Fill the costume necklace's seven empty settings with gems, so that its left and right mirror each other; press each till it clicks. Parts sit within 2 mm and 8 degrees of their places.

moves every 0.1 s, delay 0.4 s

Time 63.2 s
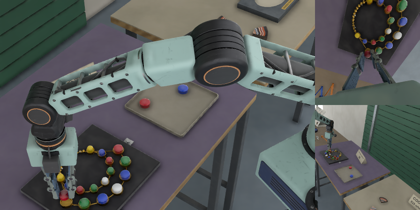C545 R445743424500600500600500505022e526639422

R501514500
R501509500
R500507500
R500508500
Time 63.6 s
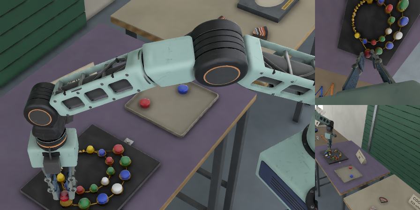C545 R445746424500600500600500505022e525640422

R500511500
R500516500
R500517500
R500515501
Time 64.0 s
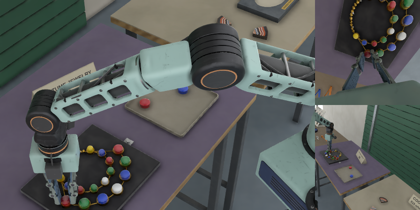C545 R445749424500600500600500505022e524641422

R500510500
R500504500e501501495
R500500500
R500497500
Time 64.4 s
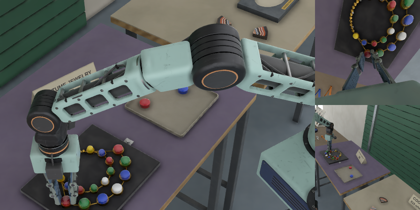C545 R445749424499600500600501505022e524642422

R500496501
hold
hold
R500496500500500500510
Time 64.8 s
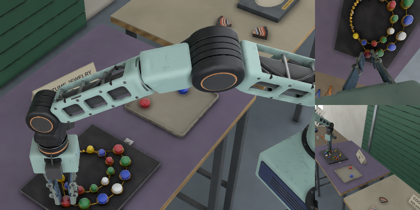C545 R445749424500600500600500505022e525642421

R500496500500500500506
hold
R500501500
R500497500
R500489500
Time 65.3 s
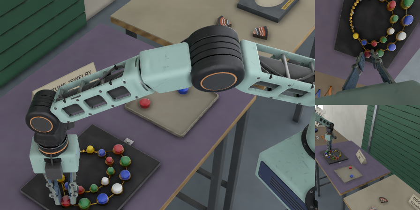C545 R445748424500600500600500505032e525641421

R503476498
R509463493
R517457488500500500540
R523458483500500500540
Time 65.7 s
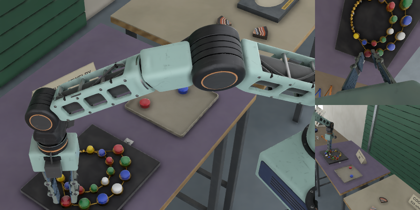C545 R445747424500600500600500505028e525640421

R523466483500500499540
R518476486
R511488491
hold
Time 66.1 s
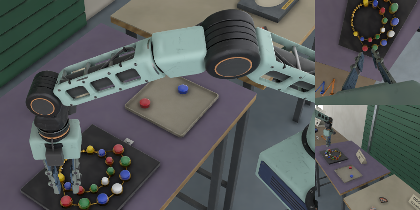C545 R451731421499600500600501505033e535628419

R501500499
hold
hold
hold
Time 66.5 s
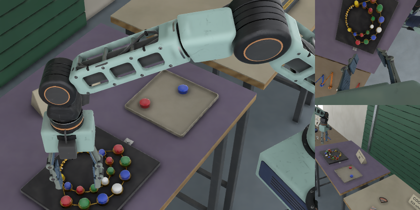C545 R457722416500600500600500505069e540623418

hold
hold
hold
hold
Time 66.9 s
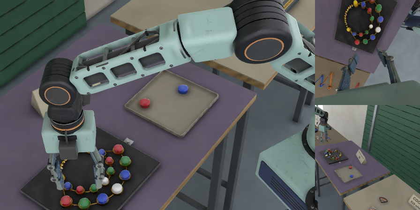C545 R458722416500600500600500505069e540623418

hold
hold
hold
hold
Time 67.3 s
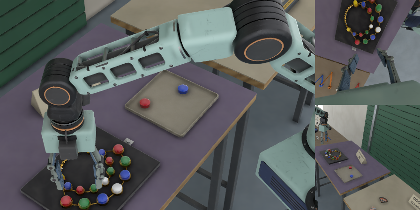C545 R458722416500600500600500505069e540623418

done
